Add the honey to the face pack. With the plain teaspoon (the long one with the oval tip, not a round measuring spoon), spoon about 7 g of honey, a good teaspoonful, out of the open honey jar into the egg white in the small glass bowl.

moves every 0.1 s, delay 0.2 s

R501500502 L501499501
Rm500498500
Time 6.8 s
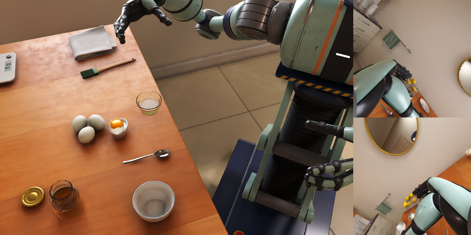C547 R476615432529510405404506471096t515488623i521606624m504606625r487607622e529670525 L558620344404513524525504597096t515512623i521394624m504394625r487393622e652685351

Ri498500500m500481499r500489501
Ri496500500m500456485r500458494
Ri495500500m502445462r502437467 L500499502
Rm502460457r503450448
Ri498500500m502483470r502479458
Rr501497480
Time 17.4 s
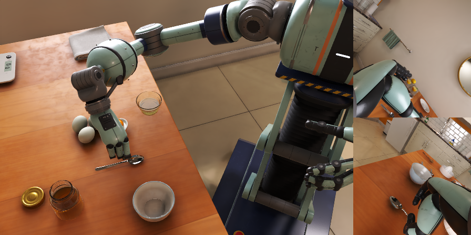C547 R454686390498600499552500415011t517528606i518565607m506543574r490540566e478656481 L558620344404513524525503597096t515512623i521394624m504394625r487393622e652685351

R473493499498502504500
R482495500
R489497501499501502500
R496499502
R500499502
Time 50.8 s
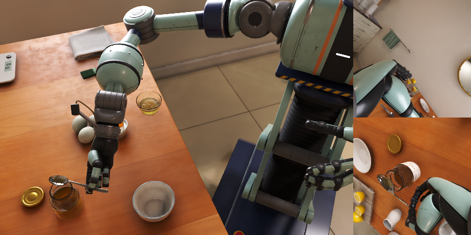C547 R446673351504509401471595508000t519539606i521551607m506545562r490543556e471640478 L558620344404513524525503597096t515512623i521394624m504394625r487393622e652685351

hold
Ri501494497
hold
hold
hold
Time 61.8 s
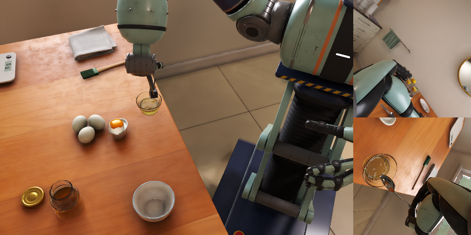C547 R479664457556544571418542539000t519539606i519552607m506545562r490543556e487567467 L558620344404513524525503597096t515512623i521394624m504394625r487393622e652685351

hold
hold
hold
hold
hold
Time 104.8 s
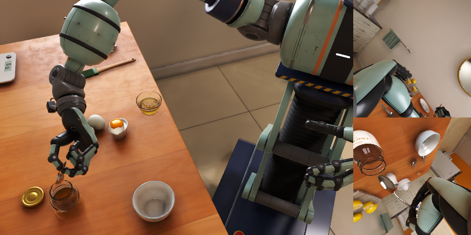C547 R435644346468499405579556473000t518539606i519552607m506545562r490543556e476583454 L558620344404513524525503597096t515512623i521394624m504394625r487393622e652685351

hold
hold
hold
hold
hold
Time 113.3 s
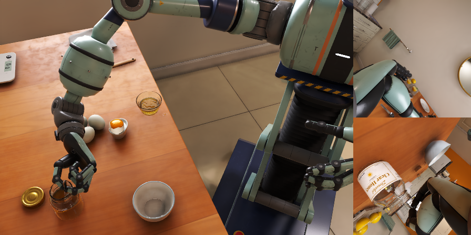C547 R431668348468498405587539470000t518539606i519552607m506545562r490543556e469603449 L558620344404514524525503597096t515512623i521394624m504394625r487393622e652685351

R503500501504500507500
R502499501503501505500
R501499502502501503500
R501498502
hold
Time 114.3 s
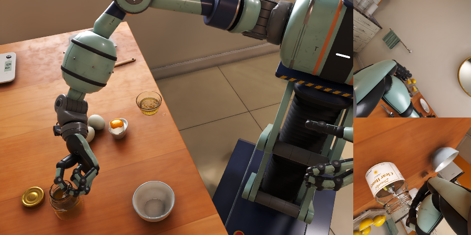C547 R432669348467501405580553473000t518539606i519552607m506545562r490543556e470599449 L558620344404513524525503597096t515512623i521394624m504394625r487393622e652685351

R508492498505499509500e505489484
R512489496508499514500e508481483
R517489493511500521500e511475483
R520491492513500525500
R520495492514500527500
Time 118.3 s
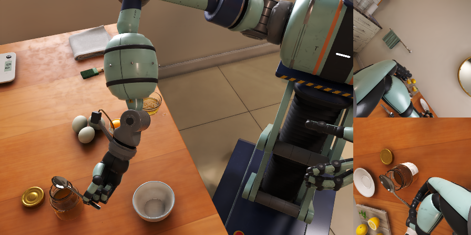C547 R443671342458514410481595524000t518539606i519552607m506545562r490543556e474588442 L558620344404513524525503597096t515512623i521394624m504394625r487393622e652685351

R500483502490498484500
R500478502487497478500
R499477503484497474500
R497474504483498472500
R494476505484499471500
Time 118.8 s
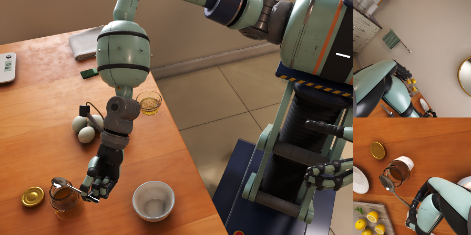C547 R444665342464511407504599510000t518539606i519552607m506545562r490543556e474586450 L558620344404513524525503597096t515512623i521394624m504394625r487393622e652685351

R491476506484500470500e509488477
R490481508484500470500e500504483
R487485510484500470500
R484491511485499471500
R484499510486499475500
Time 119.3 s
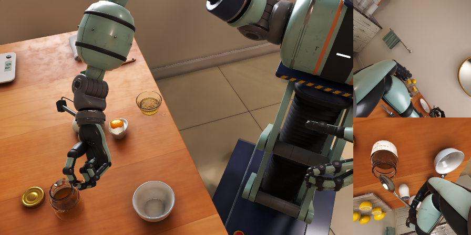C547 R440652344467500405554582481000t518539606i519552607m506545562r490543556e478578450 L558620344404513524525503597096t515512623i521394624m504394625r487393622e652685351

R487507509489500480500
R491515508492500486500
R493520506494500490500
R495522506496501493500e492529480
R496522505497501495500
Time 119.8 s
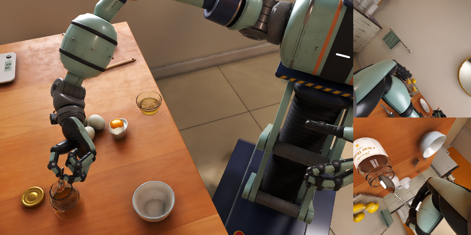C547 R432653347467494406582547468000t518539606i519552607m506545562r490543556e472592452 L558620344404513524525503597096t515512623i521394624m504394625r487393622e652685351

R498520504498500497500
R498519504498500498500
R498517503
R499515503
R501508502502500503500
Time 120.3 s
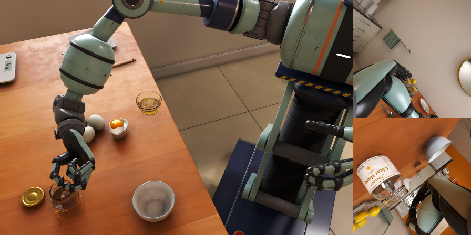C547 R430665349466492406586537466000t518539606i519552607m506545562r490543556e469603449 L558620344404513524525503597096t515512623i521394624m504394625r487393622e652685351

R502502502504500507500
R503499501505501509500
R503499501505501509500
R503499500505500509500
R503500500505500509500
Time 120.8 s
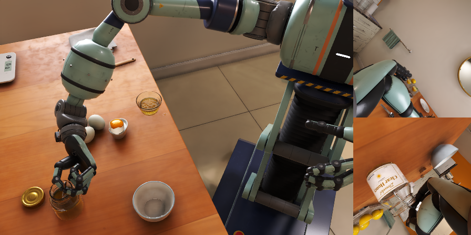C547 R430670349466493406583545467000t518539606i519552607m506545562r490543556e469604448 L558620344404513524525503597096t515512623i521394624m504394625r487393622e652685351

R502499501504500507500t501505497i501495497e502498484
R502499501t501503499i501497499
R501499501501500502500t501504498i501496498
Rt500503499i500497498
R501500502501500501500t500504498i500496497
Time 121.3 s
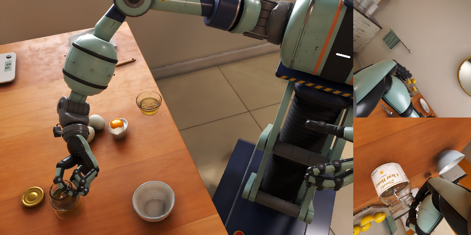C547 R431670348467495406577557471000t518539606i519552607m506545562r490543556e470600447 L558620344404513524525503597096t515512623i521394624m504394625r487393622e652685351

R501500502501500501500t500505497i501495497
R501499501501500502500t501505498i501496498
R502498501501500503500i501495497
R509494498506500512500t501506497
R516489493511500521500t501507496i501494496
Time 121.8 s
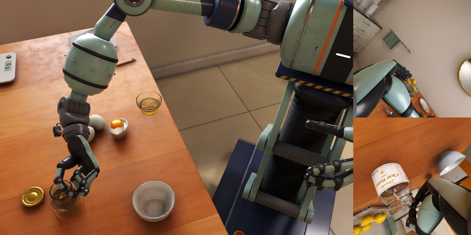C547 R431670348467496406575560472000t518539606i519552607m506545562r490543556e470599447 L558620344404513524525503597096t515512623i521394624m504394625r487393622e652685351

R522486489514500528500t501506497i501495497e512471486
R523489490516500531500i501494496e511476486
R519494493515500529500t500507497e505490492
R513500496514500525500
R509505499514500525500e489528507
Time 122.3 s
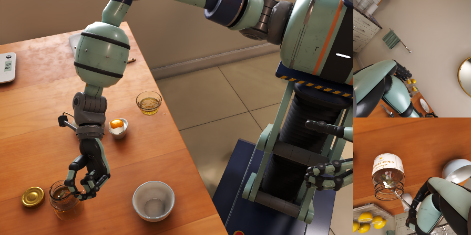C547 R439667344468502405546588486000t518539606i519552607m506545562r490543556e474587448 L558620344404513524525503597096t515512623i521394624m504394625r487393622e652685351

R505508500515501528500t501507497e488534500
R501509503515501529500
R500507502513501526500
R499506502510501521500
R499504502507500514500
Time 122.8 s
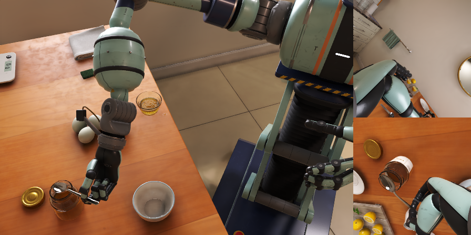C547 R443670342465510407498599511000t518539606i519552607m506545562r490543556e470598455 L557620344404514524525504597096t515512623i521394624m504394625r487393622e652685351

R499501503504500508500
hold
R500499502
hold
hold
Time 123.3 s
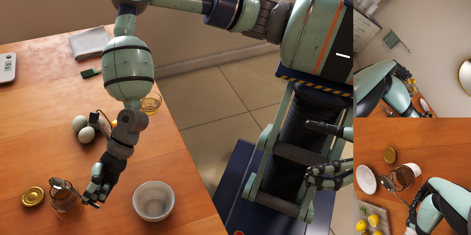C547 R442672342463512408475594522000t518539606i519552607m506545562r490543556e470598450 L558620344404513524525503597096t515512623i521394624m504394625r487393622e652685351

hold
R501496503
R502492504
R504485506e502495496
R507480508
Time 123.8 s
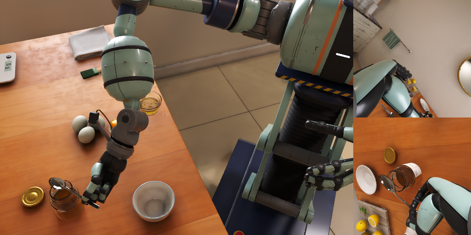C547 R442672342463512408476594522000t518539606i519552607m506545562r490543556e470597450 L558620344404513524525503597096t515512623i521394624m504394625r487393622e652685351

R511475513
R515473519
R521476528
R526480536
R527482539e501507532
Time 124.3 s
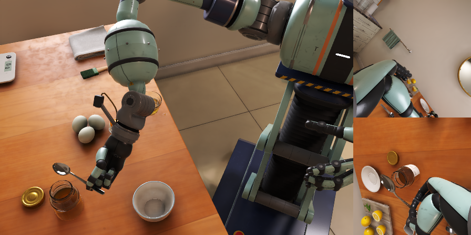C547 R447661348462512408476594522000t518539606i519552607m506545562r490543556e471593458 L558620344404513524525503597096t515512623i521394624m504394625r487393622e652685351

R525483539
R522486536
R517488531500501501500
R511491523e503500509
R506494515
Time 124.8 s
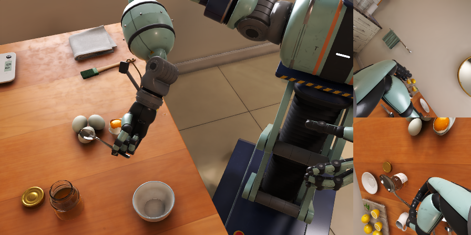C547 R460653366463512408476594522000t518539606i519552607m506545562r490543556e472600480 L558620344404513525525504597096t515512623i521394624m504394625r487393622e652685351

R502496510
R500498507
hold
hold
hold
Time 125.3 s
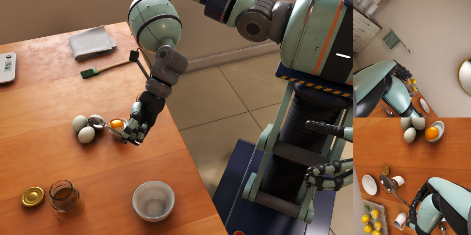C547 R464651371462512408476594523000t518539606i519552607m506545562r490543556e474602486 L558620344404513524525503597096t515512623i521394624m504394625r487393622e652685351

hold
hold
R499498505
hold
hold
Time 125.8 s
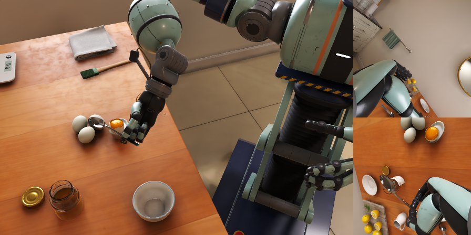C547 R464651371462512408476594523000t518539606i519552607m506545562r490543556e474602486 L558620344404513524525503597096t515512623i521394624m504394625r487393622e652685351

R499499505
hold
hold
hold
hold
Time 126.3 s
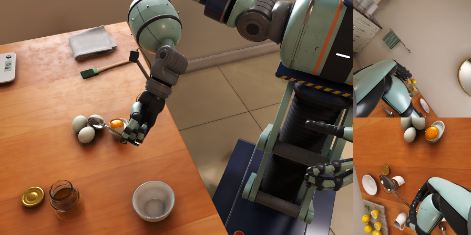C547 R464651371462512408476594523000t518539606i519552607m506545562r490543556e473602485 L558620344404513524525503597096t515512623i521394624m504394625r487393622e652685351

hold
hold
hold
hold
hold
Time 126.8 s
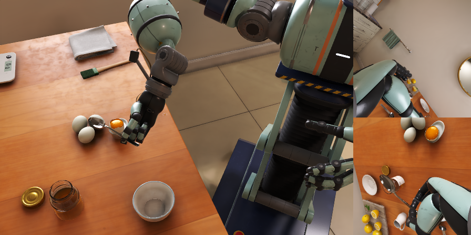C547 R464651371462512408476594523000t518539606i519552607m506545562r490543556e473602485 L558620344404513524525503597096t515512623i521394624m504394625r487393622e652685351

hold
hold
hold
hold
hold
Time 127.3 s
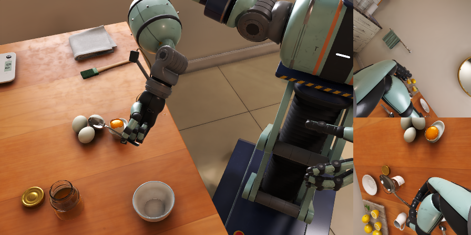C547 R464651371462512408476594523000t518539606i519552607m506545562r490543556e473602485 L558620344404513524525503597096t515512623i521394624m504394625r487393622e652685351

hold
hold
hold
hold
hold
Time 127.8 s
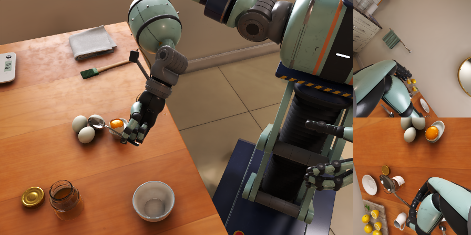C547 R464651371462512408476594523000t518539606i519552607m506545562r490543556e473602485 L558620344404513524525503597096t515512623i521394624m504394625r487393622e652685351

hold
hold
hold
hold
hold
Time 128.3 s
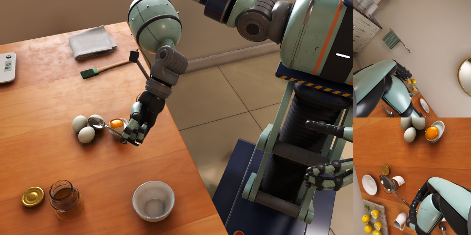C547 R464651371462512408476594523000t518539606i519552607m506545562r490543556e473602485 L558620344404513524525503597096t515512623i521394624m504394625r487393622e652685351

hold
hold
hold
hold
hold
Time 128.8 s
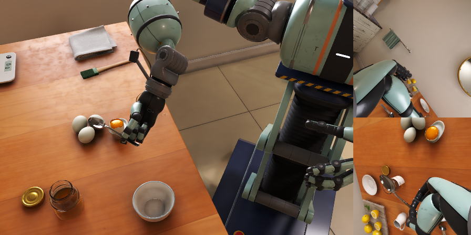C547 R464651371462512408476594523000t518539606i519552607m506545562r490543556e473602485 L558620344404513524525503597096t515512623i521394624m504394625r487393622e652685351

hold
hold
hold
hold
hold
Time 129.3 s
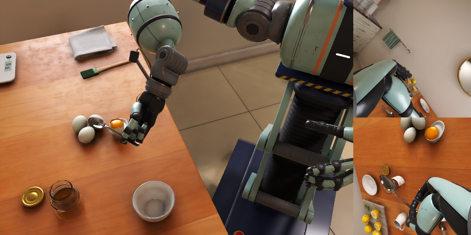C547 R464651371462512408476594523000t518539606i519552607m506545562r490543556e473602485 L558620344404513524525503597096t515512623i521394624m504394625r487393622e652685351

hold
hold
hold
hold
hold
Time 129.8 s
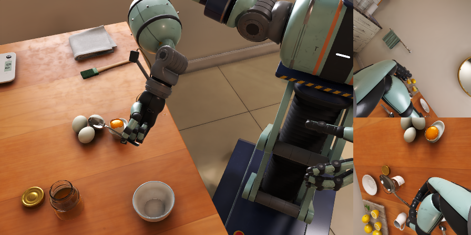C547 R464651371462512408476594523000t518539606i519552607m506545562r490543556e473602485 L558620344404513524525503597096t515512623i521394624m504394625r487393622e652685351

hold
hold
hold
hold
hold
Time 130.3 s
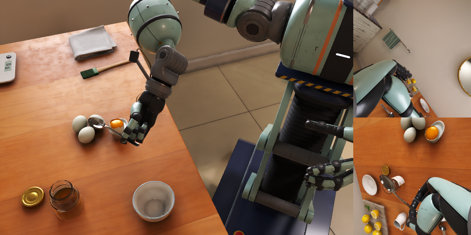C547 R464651371462512408476594523000t518539606i519552607m506545562r490543556e473602485 L558620344404513524525503597096t515512623i521394624m504394625r487393622e652685351

hold
hold
hold
hold
hold
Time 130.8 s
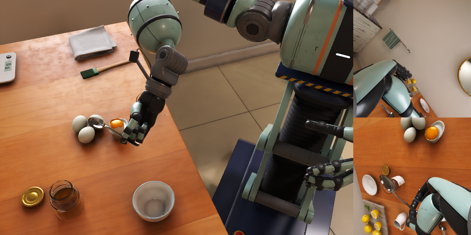C547 R464651371462512408476594523000t518539606i519552607m506545562r490543556e473602485 L558620344404513524525503597096t515512623i521394624m504394625r487393622e652685351

hold
hold
hold
hold
hold
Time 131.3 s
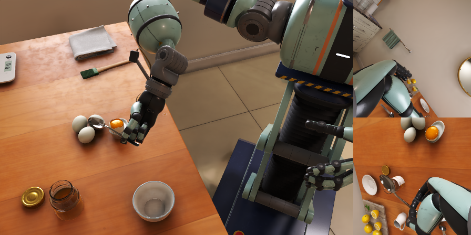C547 R464651371462512408476594523000t518539606i519552607m506545562r490543556e473602485 L558620344404513524525503597096t515512623i521394624m504394625r487393622e652685351

hold
hold
hold
hold
hold
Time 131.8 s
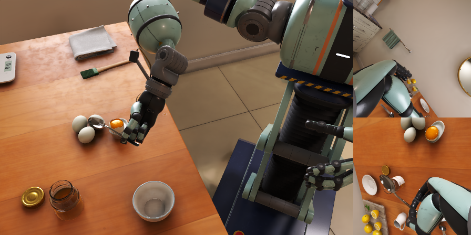C547 R464651371462512408476594523000t518539606i519552607m506545562r490543556e473602485 L558620344404513524525503597096t515512623i521394624m504394625r487393622e652685351

hold
hold
hold
hold
hold
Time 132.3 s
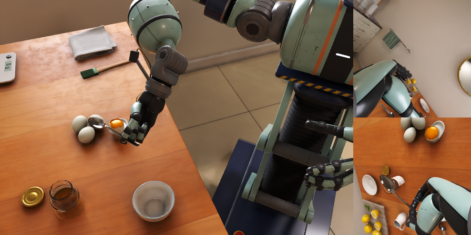C547 R464651371462512408476594523000t518539606i519552607m506545562r490543556e473602485 L558620344404513524525503597096t515512623i521394624m504394625r487393622e652685351

hold
hold
hold
hold
hold
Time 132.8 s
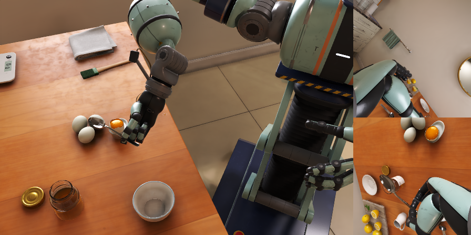C547 R464651371462512408476594523000t518539606i519552607m506545562r490543556e473602485 L558620344404513524525503597096t515512623i521394624m504394625r487393622e652685351

hold
hold
hold
hold
hold
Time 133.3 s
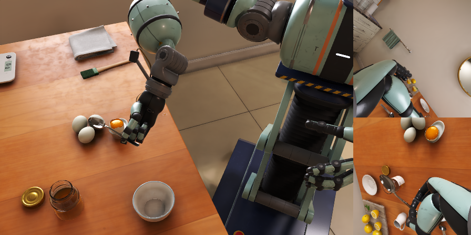C547 R464651371462512408476594523000t518539606i519552607m506545562r490543556e473602485 L558620344404513524525503597096t515512623i521394624m504394625r487393622e652685351

hold
hold
hold
hold
hold
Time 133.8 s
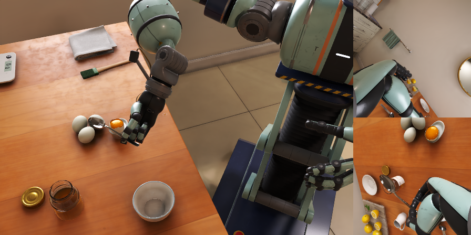C547 R464651371462512408476594523000t518539606i519552607m506545562r490543556e473602485 L558620344404513524525503597096t515512623i521394624m504394625r487393622e652685351

hold
hold
hold
hold
hold
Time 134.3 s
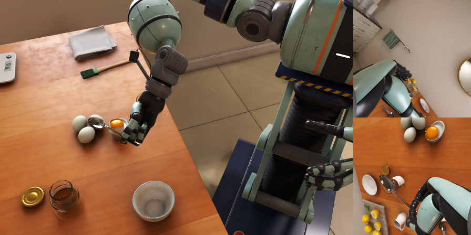C547 R464651371462512408476594523000t518539606i519552607m506545562r490543556e473602485 L558620344404513524525503597096t515512623i521394624m504394625r487393622e652685351

hold
hold
hold
hold
hold
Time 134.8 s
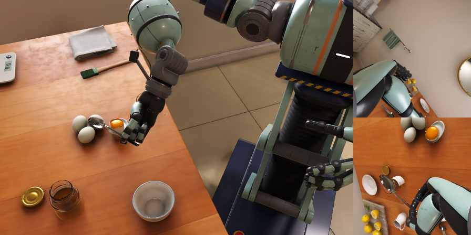C547 R464651371462512408476594523000t518539606i519552607m506545562r490543556e473602485 L558620344404513524525503597096t515512623i521394624m504394625r487393622e652685351

hold
hold
hold
hold
hold
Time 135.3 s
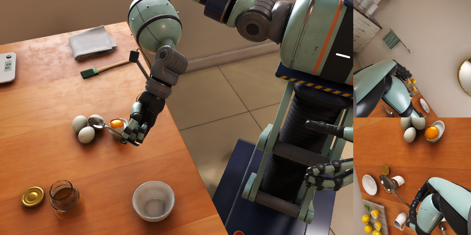C547 R464651371462512408476594523000t518539606i519552607m506545562r490543556e473602485 L558620344404513524525503597096t515512623i521394624m504394625r487393622e652685351

hold
hold
hold
hold
hold
